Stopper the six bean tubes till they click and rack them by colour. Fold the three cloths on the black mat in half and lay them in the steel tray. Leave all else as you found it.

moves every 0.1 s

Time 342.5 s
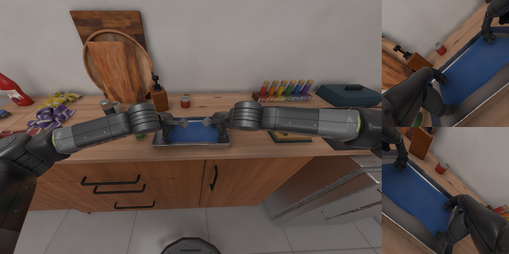C543 R528599350498599512484488598060t515509624i523584625m506584625r490540566l479539560e607545292 L477599347501599512490512401060t515491624i524416625m506415625r490460566l478461560e398566294 E500536

L498501500
R500502500 L497501500
L496501500
L497501500
L497501500t499501500
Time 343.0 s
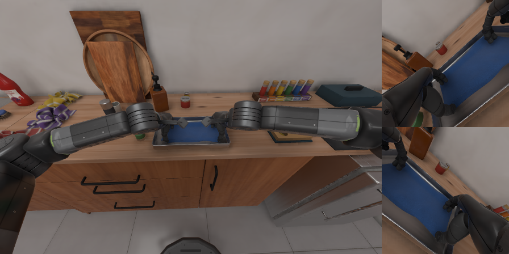C543 R528599350498599511484488598061t515509624i523584625m506584625r490540566l479539560e607545292 L476599348501599512490512401060t516491624i524416625m506415625r490460566l478461560e397566293 E500536

R501502500t501501501 L497501500
L496501500t498501500
L496501499
R500502500 L496501499
Rt500502500
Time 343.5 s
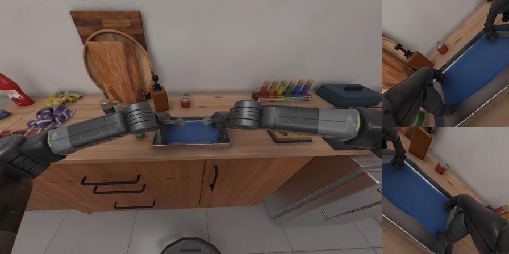C543 R528599350498599511484489598061t515508625i523584625m506584625r490540566l479539560e607545292 L474599348501599512490512401060t515491624i524416625m506415625r490460566l478461560e396566293 E500536

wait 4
R501502500 L498501500
L497501500
Rt500502499 L497501500
R500502500 L497501500t498500501
R500501500
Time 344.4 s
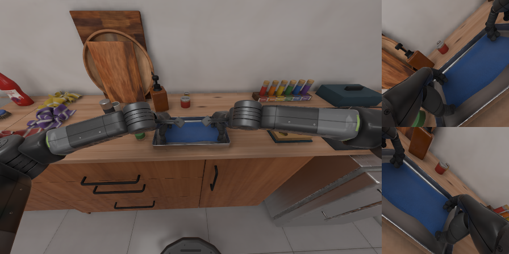C543 R528599350498599511484488598060t515510624i523584625m506584625r490540566l479539560e607545292 L473599348501599512490512401060t515491624i524416625m506415625r490460566l478461560e396566292 E500536

R500500500t500501500 L499500499
R501498500 L499499499t499500500
R501497500t500500501 L499498499
R500494500 L500495499
R500490500t500499500 L500491499t499500499
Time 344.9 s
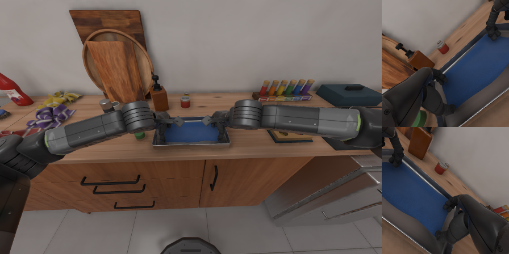C543 R528598350498599511484488598059t515510625i523584625m506584625r490540566l479539560e607545291 L473598348501599512490512401060t514491625i524416625m506415625r490460566l478461560e396566291 E500536

R500487500 L500487500t500500499
R500485501 L500484501t501500500
R500483502 L500482503t501500500
R500482503 L500482503
R500482503 L500483503e502489503
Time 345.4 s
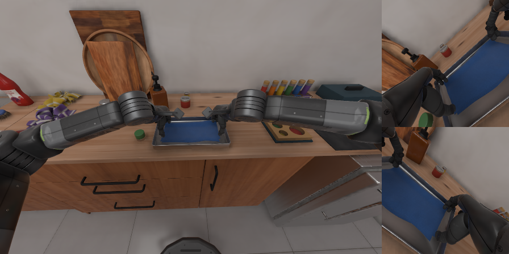C543 R528591351498599512484488598060t515510624i523584625m506584625r490540566l479539560e607542291 L473591349501599512490512401060t515491624i524416625m506415625r490460566l478461560e396563293 E500536

R499483502e497490500 L500483502
R499486502 L500486502
R500490502 L500490502
R500495501 L500495501
hold
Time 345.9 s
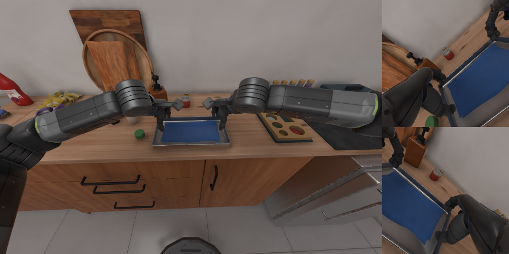C543 R528586353498599512484488598060t515510624i523584625m506584625r490540566l479539560e606539291 L473586350501599512490512401060t515491624i524416625m506415625r490460566l478461560e397559293 E500536

hold
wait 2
B500499500
B500496500
B500491500
B500487500
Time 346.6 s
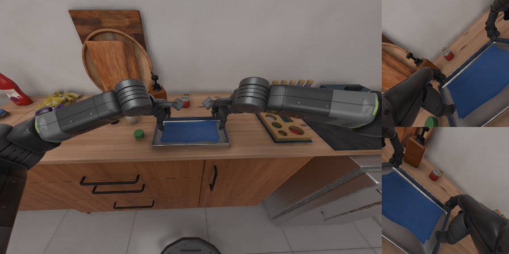C543 R528586353498599512484488598060t515510624i523584625m506584625r490540566l479539560e607538291 L473586350501599512490512401060t515491624i524416625m506415625r490460566l478461560e398559293 E500536

B500482500
B500477500
B501473500
B501469500
B500466500
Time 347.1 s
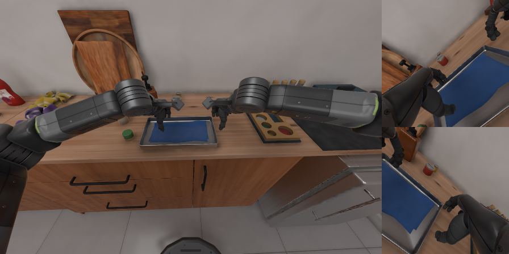C543 R528586353498599512484488598060t515510624i523584625m506584625r490540566l479539560e606538291 L473586350501599512490512401060t515491624i524416625m506415625r490460566l478461560e397559293 E500536

B500462500
B500457500
B501454500
B501450500
B501447500
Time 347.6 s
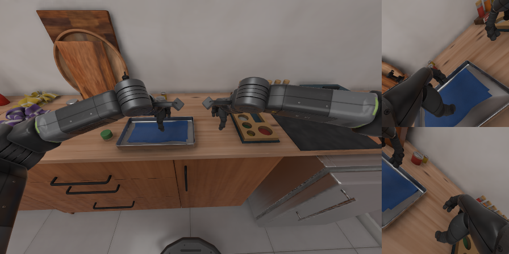C543 R528586353498599512484488598060t515510624i523584625m506584625r490540566l479539560e607538291 L473586351501599512490512401060t515491624i524416625m506415625r490460566l478461560e398559293 E500536

B500444500
B500441500
B500437500
L501498499 B501435500
B501433500
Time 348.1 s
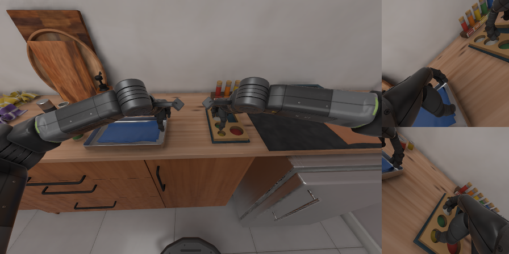C543 R528586353498599512484488598060t515510624i523584625m506584625r490540566l479539560e606538291 L473586350501599512490512401060t515491624i524416625m506415625r490460566l478461560e397559294 E500536

B501432500
B501430500
B501429500
B500429500
B500427500
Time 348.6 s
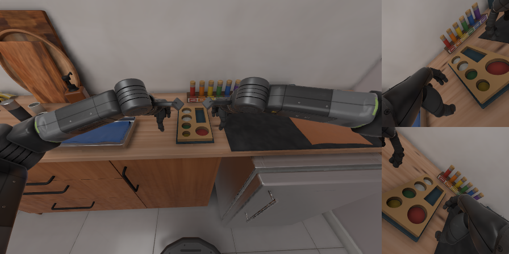C543 R528586353498599512484488598060t515510624i523584625m506584625r490540566l479539560e606538291 L473586350501599512490512401060t515491624i524416625m506415625r490460566l478461560e397559293 E500536

B501426500
B501426500
B501425500
B501426500
B501427500
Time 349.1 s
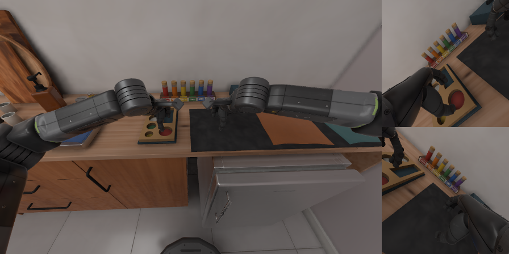C543 R528586353498599512484488598060t515510624i523584625m506584625r490540566l479539560e606538291 L473586351501599512490512401060t515491624i524416625m506415625r490460566l478461560e397559293 E500536

B500429500
B500429500
B501432500
B501433500
B501435500
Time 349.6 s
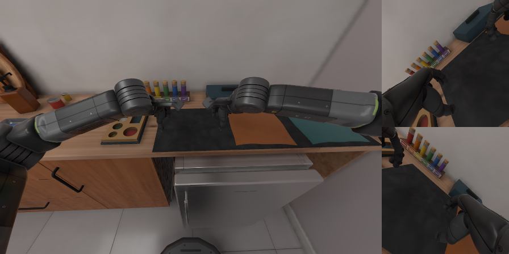C543 R528586353498599512484488598060t515510624i523584625m506584625r490540566l479539560e606538291 L473585351501599512490512401060t515491624i524416625m506415625r490460566l478461560e397559293 E500536

B501438500
B501441500
B500443500
B500444500
B500448500
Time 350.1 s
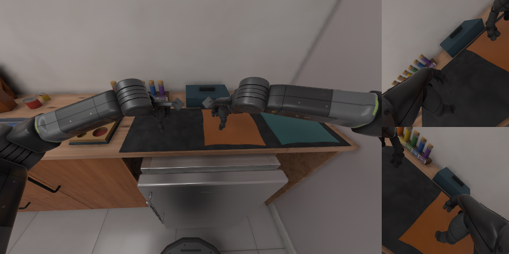C543 R528586353498599512484488598060t515510624i523584625m506584625r490540566l479539560e606538291 L473586350501599512490512401060t515491624i524416625m506415625r490460566l478461560e397559293 E500536

B501452500
B501456500
B500459500
B500463500
B500468500
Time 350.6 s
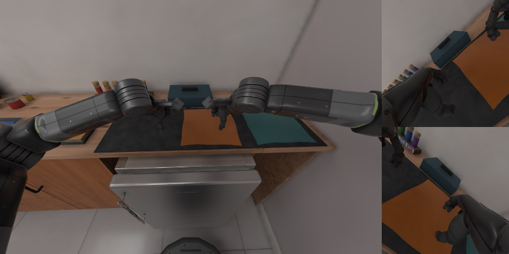C543 R528586353498599512484488598060t515510624i523584625m506584625r490540566l479539560e606538291 L473586350501599512490512401060t515491624i524416625m506415625r490460566l478461560e397559293 E500536

B500472500
B500476500
B501481500
B501485500
B500489500
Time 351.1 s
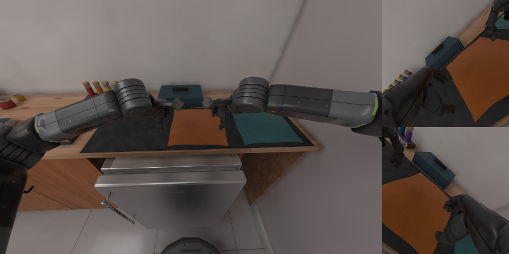C543 R528586353498599512484488598060t515510624i523584625m506584625r490540566l479539560e606538291 L473585351501599512490512401060t515491624i524416625m506415625r490460566l478461560e397559293 E500536

B500494500
hold
hold
hold
hold
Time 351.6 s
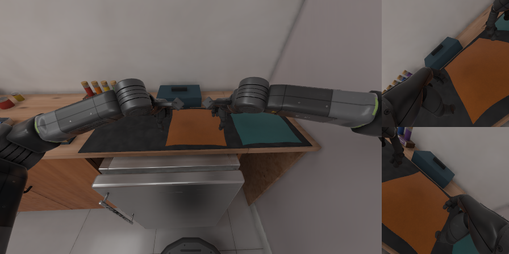C543 R528586353498599512484488598060t515510624i523584625m506584625r490540566l479539560e606538291 L473586351501599512490512401060t515491624i524416625m506415625r490460566l478461560e397559293 E500536

hold
hold
hold
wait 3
R501500502499501500500t500502500i500499500m500499500 L502500502499500500500t500499500i500501500m500501500
R503501505498502500500t500506500i500493500m500495500 L504501506498499500500t500493500i500505500m500507500
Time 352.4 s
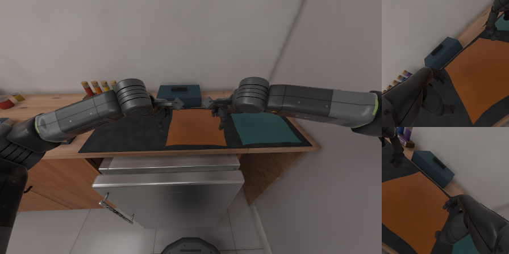C543 R528586353498599511484488598059t515510624i523584625m506584625r490540566l479539560e606539291 L473586351501599512490512401060t515491624i524416625m506416625r490460566l478461560e397559294 E500536

R505504508496503499500i500495500 L506503511496499500500t500495500m500505500
R507506510496504499500t500505500i500495500m500495500 L508504513496499501500t500496500i500505500m500505500
R507507511496504499500t500504500i500495500m500495500 L508506513496499501500t500496500i500505500m500505500
R507507511496504500500m500495500 L508507512496499501500i500505500
R506508510496503500500i500499500m500499500 L507508512496499500500t500496500i500503500
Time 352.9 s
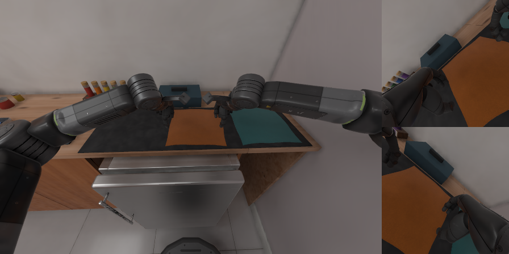C543 R531589358499600505490495599043t515517624i523575625m506576625r490540566l479539560e604539293 L476588357500600505492505400044t515483624i524425625m506425625r490460566l478461560e404559297 E500536

R505509508497502500500t500511498i500495499m500495498r500500498l500500498 L506509511497499500500t500494499i500504499m500504499r500500499l500500499
R504510508t500501500i500499500m500499500r500501500l501500500 L505511509t500499500i500501500m500501500r500500499l501500500
R504510507499500499500t500510499i500494499m500494499r500500499l500500499 L504511508499500500500i500499500m500499500r500500501
R504511506499500499500t500496501i500502500m500501501r500500501l500500501 L504512506499500500500r500500501
R503511504499500500500 L503511505499500500500m500499500
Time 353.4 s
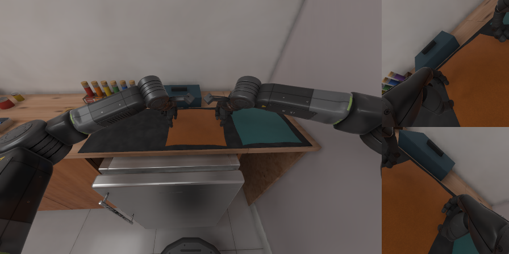C543 R533594362500600501492499600031t515525624i523571625m506571625r490540565l479539559e603542294 L479594361500600501493501400040t515481624i524426625m506426625r490460566l479461560e408561300 E500536

R501509503m500503501 L502509503499500500500
R501505501 L501506502
R500502500
L500501500
hold
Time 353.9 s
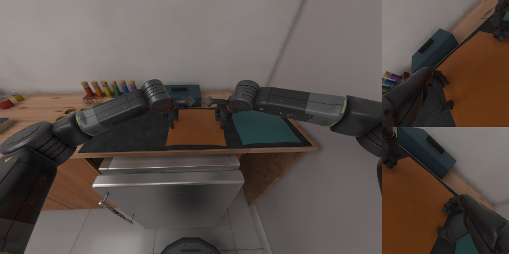C543 R534597363500600500491500600040t515519624i523574625m506574625r490540566l479539559e602543294 L480597363500600500493500400041t515481624i524426625m506425625r490460566l479461560e409563300 E500536

hold
hold
hold
R500499499
hold
L499498498
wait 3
R499501499 L499501500
R498503499 L499504500
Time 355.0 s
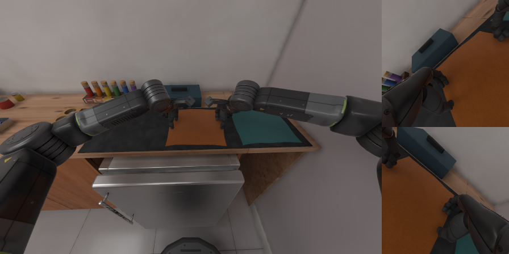C543 R534598363500600500492500600040t515519624i523574625m506574625r490540566l479539559e602544294 L480597363500600500493500400041t515481624i524426625m506425625r490460566l479461560e409563300 E500536

R498505499 L499506500
R499504499 L500505500
R500503499 L500503499
R500502499 L500501499
L500501499
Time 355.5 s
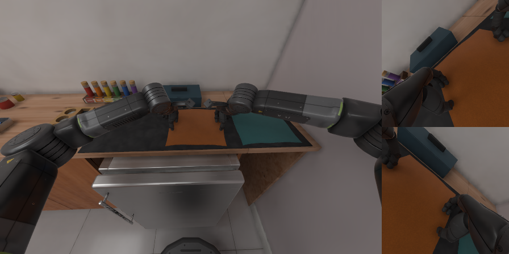C543 R533600363500600501491499600040t515519624i523574625m506574625r490540566l479539559e602545295 L479600363500600500493500400041t515481624i524426625m506425625r490460566l479461560e409564300 E500536

R500502499
Rt499500500m500501500
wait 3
Rt500505500i500496500m500495500 L500501499501500500500t500495500i500504500m500505500
R500502499501500500500 L500501499502500500500
Li500504500m500505500
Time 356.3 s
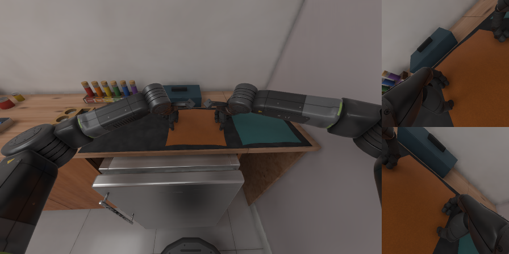C543 R533600363500600501491499600036t515520624i523571625m506571625r490540566l479539559e602545295 L480600363500600501493501400037t514480625i524429625m506429625r490460566l479461560e409565300 E500536

R500502499t500505500i500497501m500495500 L499501499t501494500i500504500m500505500
Rt500505500i500497501m500495500 Li500504500m500505500
Rt500506500i500496500m500495500 Lt501493500i500504500m500505500
Rt500506500i500494500m500495500 Lt500498499i500504500m500505500
Rt500502500i500494500m500495500 Li500504500m500505500
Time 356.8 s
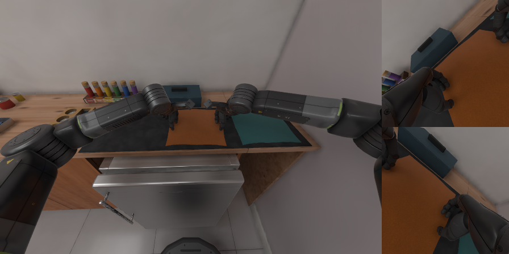C543 R533600364500600501491499600028t515521625i523566626m506564625r490540566l479539559e602545296 L479600363500600501493501400028t515479625i524435625m506437625r490460566l479461560e409565300 E500536

Ri500494500m500495500 Li500504500m500505500
Ri500494500m500495500 Li500505500m500505500
Rt500502499i500494500m500495500 Lt500498500i500505500m500505500
Ri500494500m500495500 Li500505500m500505500
Ri500493500m500495500 Li500505500m500505500
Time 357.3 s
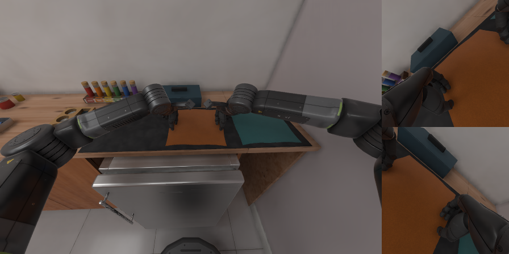C543 R533600364500600501491499600022t515520625i524557626m506556625r490540566l479539559e602545295 L479600363500600502493502400023t515480624i524442625m506444626r490460566l479461560e409565300 E500536

R500502499501500500500i500492499m500495500 Li500505500m500506500
Ri500491498m500495500 Li500505500m500506499
Rm500494500 Li500505500m500502499
Rt500504500i499498499m500498499 Li500506499
Rt501515497i498495498m499493496r500500499l500500499 Li500506499
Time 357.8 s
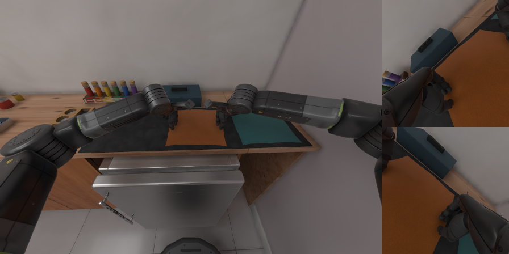C543 R533600364500600502492498600011t515523624i524547625m506551626r490540566l479539559e602545295 L479600363500600502493502400015t515479624i524450626m506448625r490460566l479461560e409565300 E500536

Rt502525493i497491496m499489493r500500497l501500497 Lt501486498i498504498m500506498r500500498l500500499
Rt504531490i497490495m499487493 Lt502476494i497507496m499511495r500500497l500500497
Rt503523492i497492496m499491496r500500497l501501497 Lt503468490i496510495m498515493r500500497
Rt503522492m499493497r500500497 Lt503476491i498508496m499512494r500500497l501500497
Rm499493497r500500497l500500498 Lr500500497
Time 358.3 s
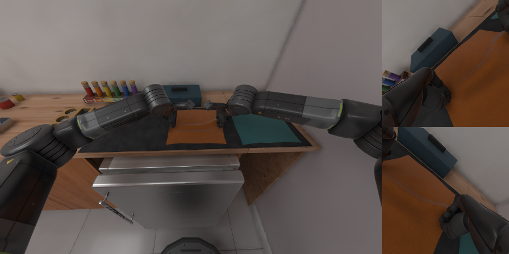C543 R533600363499600502492498600000t514535622i522542623m505541622r490540562l479540555e602545295 L479600363500600502493502400000t514466623i519458622m506458622r490460563l479461557e409565300 E500536

Rt504523491m499493496r500500497l500500498 Lt504476491i500509495r500500497l501499498
Rr500500497l500500498 Lt504477491i499510495m499506497r500500497l500500498
Rt503519493i498496498m499497498r500500499 Lt503482493i499508496m500502499r500500499
R500500499501500500500t501502499i503511503m502515503r500500502l500500502 L500499499501500500500t501500499i503490502m501484504r500500502l500500502
R500500499502500500500t500483502i504530504m501533504r500500504l500499505 L500499499502500500500t500519502i503470503m502467505r500500504l500500502
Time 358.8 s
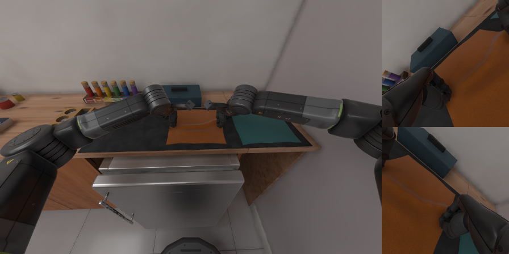C543 R533600363500600502492498600000t515536623i522545624m507544623r490540560l479540554e603545295 L479600363500600502493502400000t516462622i522453624m505457622r490460561l479461555e408565300 E500536

R500500499502500500500t500475502i503534503m501535503r500499504l500499505 L500499499502500500500t499527503i503467502m501466504l500500504
R500501500502500500500t500473501i501536499m499530500r500500502l500500504 L500500500502500500500t499523502i500468499m500472500r500500502l500500504
Rt500479499i498527496m498515499r500500502 L499501500502500500500t499514500i498479497m500484499r500500502l500500502
R500502498502500500500t500481499i498511498m499506500 L499501499t499512500i499494499m500493500l500500501
Rt501482500i499505500m499505501r500500502 L499501498501500500500t500512500i500501501m500499500r500500502e498498499
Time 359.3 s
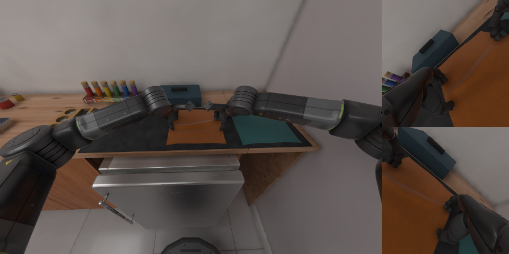C543 R533600363499600505491495599055t515512623i523584624m506581624r491539564l478539559e603545294 L479600363500600506493506400054t515484624i523413624m506416625r490460565l479461559e408565299 E500536

R501502499502501500500t501487500 L500501498502500500500t499512500
R501502499502501500500t500494500i500499501m500501500r500501501
Rt500511500i500493500m500494499r500501499l501500498 L499501499502500500500t500509500i500501500
R501503499502500500500t501524498i500487500m500489498r500500497 L499502499502500500500
R501502499502500500500t501530496i500486499m500487497l501500497 L499502499502500500500t500508500
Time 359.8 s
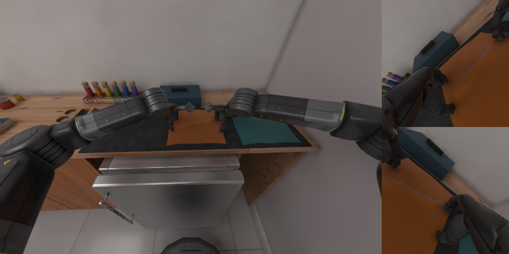C543 R533599364499600508492492599049t515512624i523577625m506575624r491540564l479539558e604546294 L479599364500600509493509401057t515489624i524417625m506417625r490460566l479461559e407565299 E500536

R501502501503500500500t500498501i501506501m500507502r499500502l500500502 L499502499502500500500
Rt499484502r500500502l500500502
R499500500502500500500t499478502r500500502 L499502499502500500500
R499501498502500500500t499479501m500503500 L499501499502500500500
R500501498t499480500 L499501499502500500500t499505500
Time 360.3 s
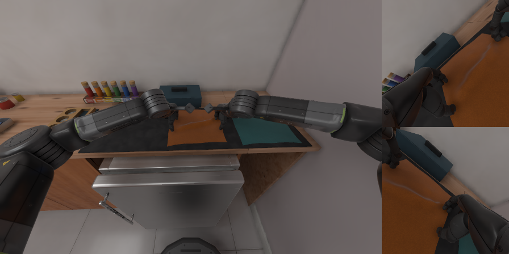C543 R533599365499599512492488599050t515518624i524582626m506582626r490540566l479539559e604546294 L479599364500599511493511401060t516492624i524417625m506417625r490460566l479461559e407565299 E500536

R500502498502500500500t499481500 L500501499502500500500
R500502498t499483499 L500501499502500500500t499503500
Rt499486499 L499501499502500500500
R500503498 Lt499501501
hold
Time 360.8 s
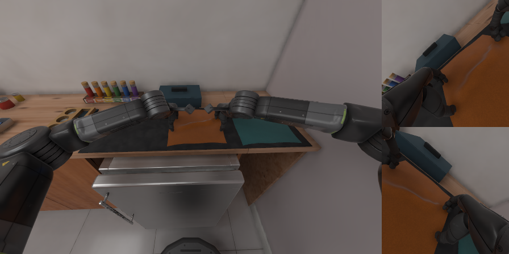C543 R533599365498599513492487599059t515508624i524582626m506582625r490540566l479539559e604546294 L479599365501599514493514401061t515493624i524417625m506417625r490460566l479461559e406565299 E500536

Lt499500500
Rt499491499 Lt499499500
L499502500500500500500
R500501497498500499500t499492499 L499500500498500500500t498498500
R500498497496500499500t499493500 L499498500496500500500
R499497498494500499500 L500496499494500501500t498497500
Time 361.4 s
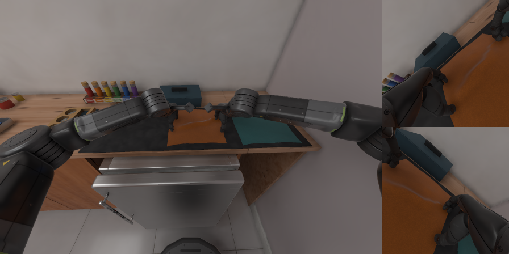C543 R534599364499600510492490599065t514502624i524582626m506582625r490540566l479539559e604546294 L479599364501600510493510401059t514491625i524417625m506417625r490460566l479461559e407565299 E500536

R499496498493500500500t500499500 L500495498493500501500
R499496498493500500500t501507500 L500496498493500501500t501499500
R500497498494500500500t501509500 L500497498494500500500
R500498498496499500500
hold
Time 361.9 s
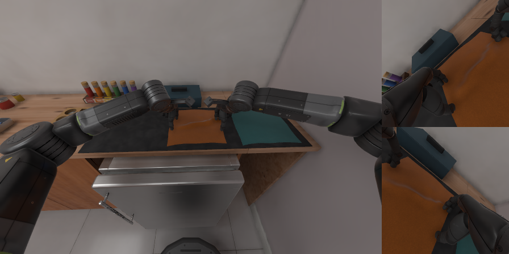C543 R533598364499600500491500600058t515510624i524583626m506582625r490540566l479539559e602544295 L480598364500600501492501400057t514489625i524417625m506417625r490460566l479461559e409563300 E500536

hold
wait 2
R499500500 L499500497
R499501501 L499501496
R499503501 L499502495
R500503500 L500503495
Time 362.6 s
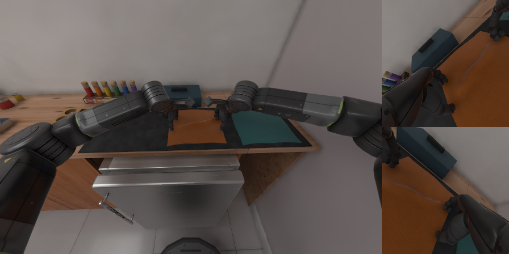C543 R533599364499600500491500600057t515510624i524583626m506582625r490540566l479539559e602544295 L479598363500600501493501400057t515489625i524417625m506417625r490460566l479461559e409563300 E500536

R500504499 L500503495
R500504498 L500503496
R501504498m500501500 L500503497
R500503498 L500503498
hold
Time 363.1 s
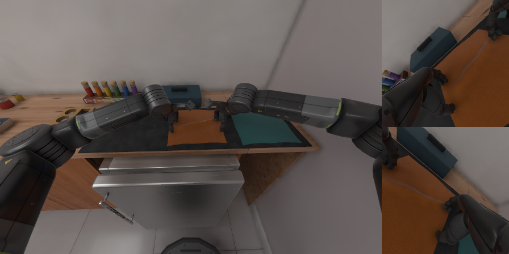C543 R533600364499600500491500600057t515510624i524582626m506582625r490540566l479539559e602545295 L480600361500600501492501400057t514489625i524417625m506417625r490460566l479461559e408564300 E500536

Rt500501500
Lt501500500
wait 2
Rt500506500i500495499m500495500 Lt501495500i500506500m500505500
Rt500512500i500489499m500489500 Lt501490500i500511500m500511500
Rt500512500i500489500m500488500 Lt501489500i500511500m500512500
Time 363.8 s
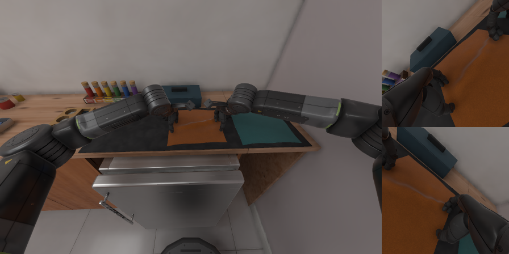C543 R533600364499600500491499600046t515516624i524575625m506578625r490540566l479539559e602545295 L480600361500600500492500400047t515486625i524425625m506424625r490460566l479461559e408565300 E500536

Rt500503500i500500501m500499500r500501500 Lt501489500i500505500m500505500
Rt500507499i499499500m500498499r500501498l500500499 Lt500496500i500503500m500503500
Rt500510499i499497499m500497499r500500497l500500497 Lt500500499i500501500m500501500
Rr500500497 L499501500500500500500t501494499i500503500m500503500r500499499l500500499
Rt501509499m500497500r500500497l501500497 Lt501490498i500505499m500505499r500500497l501500497
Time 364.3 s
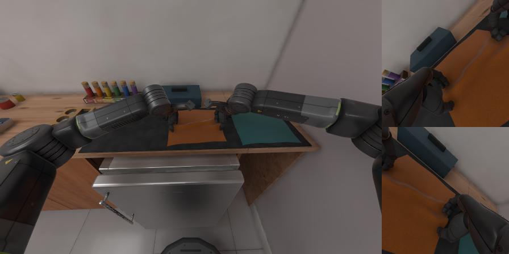C543 R533600364499600500491500600037t515520624i523570625m506573624r491540562l479539556e602545296 L479600362500600500492500400036t515481624i524430625m506429625r490460566l479461559e408565300 E500536

Rt501509499i500497500m500498500r500500497 Lt501490499
Rm500498500r500500497l501501498 Lt500493499i499505499m500505499r500500497l501499497
Rt501509499i500498500m500498500r500500497l500500498 Lt500495500r500500497
Ri500498500m500497500l500500498 Lr500500497l500500498
Rt500508499i500498500r499501498l500500498 L500500500t500498500i500501500m500501500r500500497l500500498
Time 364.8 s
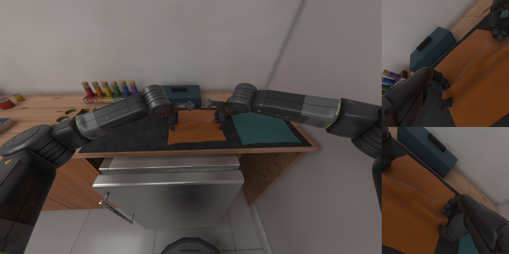C543 R533600364499600500491500600029t515524624i523567625m506570625r491540558l479540553e602545296 L479600361500600500492500400024t515474624i523436624m506435624r491460561l479460555e408565300 E500536

Rt500508499i500497500m500497500l500501498 Lr499499498l500499498
Rt500506499i500498500 Lt500499500m500501501l500499500
Rt500505499m500499500r500502500l500501500 Li501500501r500499501l500500501
Rt500504499r500501501l500500501 Lt500499500r500499502l500501502
Rt500503500r500500502l500500502 Li500501500r500500502l500501502
Rt500502500i500501500m500501500r500499503l501499503 Li500501500r500500502l500500502
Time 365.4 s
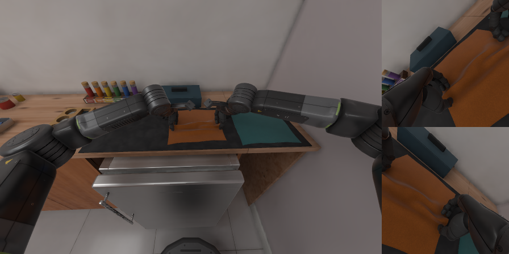C543 R533600364499600500491500600026t515525624i523565625m506568625r490541559l478541553e602545296 L479600362500600500493500400024t515475624i523436625m506436625r490459561l478460556e408565300 E500536

Rr500499503 Lr500500502
Rt500502500r500500503l500499502 Ll501500501
Rr500500502l500500502 Ll501501501
Rt500501500r500500502l500500502 Lr500500501
Ll500500501
hold
R501501499
R501499499r500500501l501500501 L500498499
